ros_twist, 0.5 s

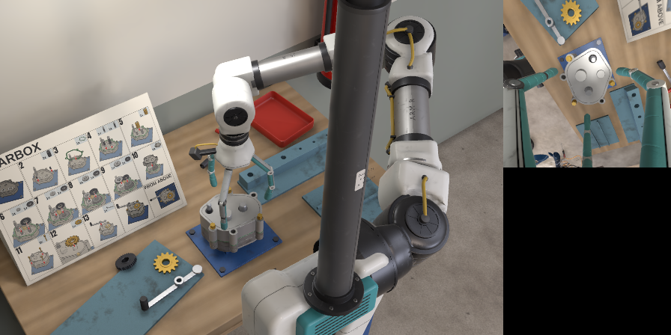R 444 -112 143, -1 0 -100, 63 -78 0, 132, tips 0 -72 200, 63 36 200, -63 37 200. Base. Camera -408 406 1342, 56 -37 -74, -54 -84 1

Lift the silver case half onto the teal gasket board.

twist: {linear: {x: 0.001, y: -0.001, z: -0.087}, angular: {x: 0.00, y: 0.00, z: -0.01}}
gripper: {position: 0.132}
thumb: {thumb_x: 0.000, thumb_y: 0.000, thumb_z: 0.000}
index: {index_x: 0.000, index_y: 0.000, index_z: 0.000}
middle: {middle_x: 0.000, middle_y: 0.000, middle_z: 0.000}
cmd_vel: {linear: {x: 0.000, y: 0.000}, angular: {z: 0.000}}
